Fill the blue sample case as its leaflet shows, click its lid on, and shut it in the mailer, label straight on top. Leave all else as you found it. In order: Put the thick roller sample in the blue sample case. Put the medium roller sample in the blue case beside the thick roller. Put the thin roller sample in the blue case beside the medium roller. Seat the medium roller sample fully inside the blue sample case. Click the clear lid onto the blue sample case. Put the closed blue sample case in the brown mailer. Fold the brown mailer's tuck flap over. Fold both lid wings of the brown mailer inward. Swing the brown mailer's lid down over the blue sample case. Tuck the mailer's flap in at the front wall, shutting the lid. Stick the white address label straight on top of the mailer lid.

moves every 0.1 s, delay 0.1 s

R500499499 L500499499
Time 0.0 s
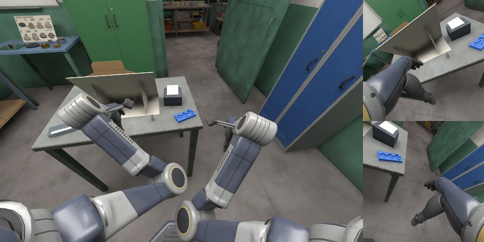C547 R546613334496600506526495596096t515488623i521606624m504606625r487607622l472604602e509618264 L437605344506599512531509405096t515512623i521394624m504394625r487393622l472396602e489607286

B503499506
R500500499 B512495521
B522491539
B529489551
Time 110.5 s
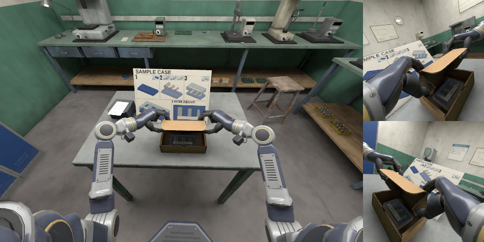C547 R524615351439575527460442571043t515515625i524575626m506571625r490540566l478539560e575632254 L480615352562575523456558431038t515482624i524427625m506430625r490460566l479461560e437634260

R501507492512493490500 L498507492513507509500t500505501i500498501m500496501
R502506493511492489500t500499500m500501500 L497507493512508510500i500499500m500497500
R502505494509493490500t501505499i500497499m500501499 L497505495509507510500
R502504496505495491500t501509499i499494499m500496499r500500499l501500499 L498504496506506508500
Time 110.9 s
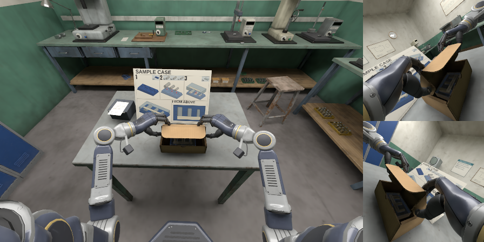C547 R525618348445576535448437557049t515512625i524578626m506574626r490540566l478539560e573633250 L478618349556576532444563446044t515485625i524424626m506428625r490460566l479461560e439635256

R503498498499499494500t501517498i499489498m500491498r500500498l501501498 L499502497504504505500t500499500
R504493498493503497500t502524495i499485497m500487496r500500497l501500497 Li499502500
R505490498488505499500t499497501i500501500m500505501r500500501l500500501 Li499503500
R505489499485507499500e521489518
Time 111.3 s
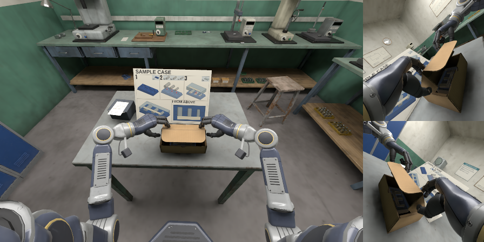C547 R527618347453581534439442554024t516529623i523570625m506566623r490540564l479539558e575632252 L478619348551579534434561456046t515486625i524423626m506427625r490460566l479461560e438635257

R504487499484508497500i501508501e523486521
R502487498484507496500i500503500
R499488497485507495500 Li500503499
R497489497485506493500
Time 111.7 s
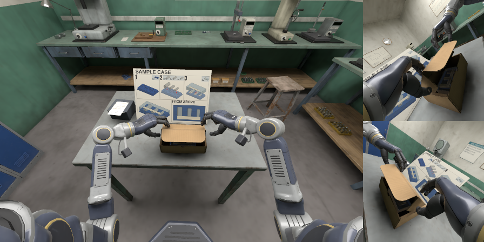C547 R529613346459589519443459571042t514518625i524576625m506575626r490540566l479539560e584626261 L477619348551579534434561456045t515485625i523424626m506427625r490460566l479461560e438635257

R496488497485506492500
R495489497485506492500
R492490497486506493500
R489491497486507493500 Li501503500
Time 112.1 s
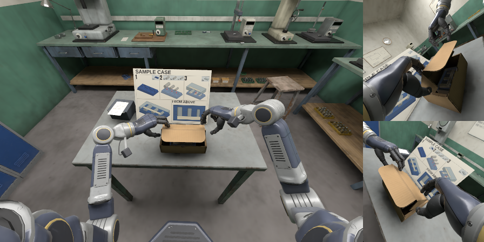C547 R528609344471596501447483583042t514518625i523576625m506575626r490540566l479539560e590616275 L478619348551579534434561456045t515485625i523424625m506427625r490460566l479461560e438635257

R485492497486509493500
R480494498488510493500
R473498500490512495500e487479529 Li500504500
R468500501491514496500
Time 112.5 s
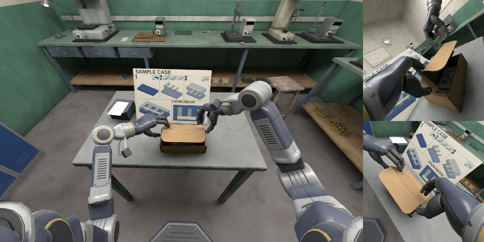C547 R522606343480597484458506591042t514518625i523576625m506575626r490540566l479539560e588606289 L477619348551579534434561456045t515485625i524424625m506427625r490460566l479461560e438635257

R465501501492515496500
R464502501493516496500
R464502501493516497500
R465501502493515497500 L500499499499500501500i500503500m500499500
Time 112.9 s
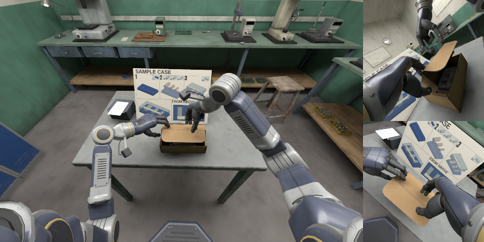C547 R507606343481595476480520596042t514518625i523576625m506575626r490540566l479539560e578598300 L478619348551579534434561456045t515485625i524424626m506427625r490460566l479461560e438635257

R470501501494514497500 L499496502497502504500
R476501500496511498500 L499492505495504507500t500504500i499498500m500494500e482490526
R486501500498506499500 L498490510492505510500t500511499i499488500m500486500
L496492515489505512500t500511499i499484499m500485500
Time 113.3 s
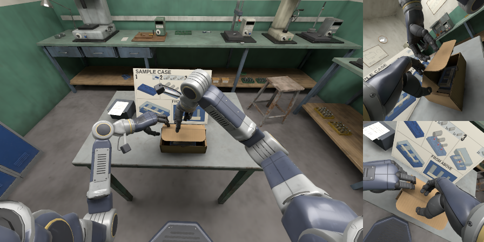C547 R494607344480594471501529596042t514518625i523576625m506575626r490540566l479539560e565594307 L477618349547583529430556455046t515486625i524424626m506425625r490460566l479461560e435633262

L495497521487502511500t500507499i500487499
L493504526486498510500i500496500
L493510529486495509500i501501500
L496514530487495508500
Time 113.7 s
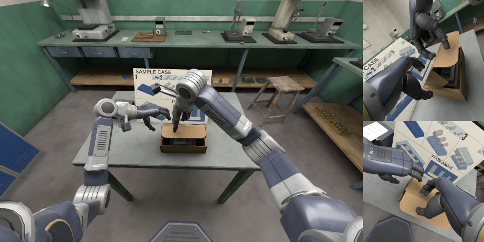C547 R493607344480594471503530595043t514518625i523576625m506575626r490540566l479539560e564593307 L474618358534594510421534449071t515496624i523408625m506411625r490460566l479461560e426623280

L506523524490496506500
Rm500500499 L515530516494497504500
L516528507
L512522500
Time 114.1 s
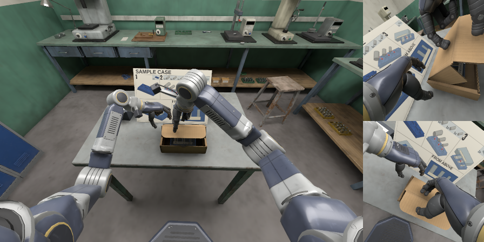C547 R493607344480594471503530595043t514518625i523576625m506576625r490540566l479539560e564593307 L476628368524597496422518440071t515496624i524411625m506410625r490460566l479461560e427617289

L507518496
L505514495
Rm500499500 L503508496
hold
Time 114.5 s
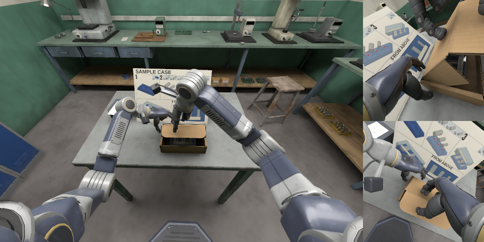C547 R493607344480594471502530595043t514518625i523576625m506576625r490540566l479539560e564593307 L479636368524597497422517440071t515496624i524411625m506410625r490460566l479461560e430620286

Rm500498501
hold
hold
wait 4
R500500497504500500500 L500498496
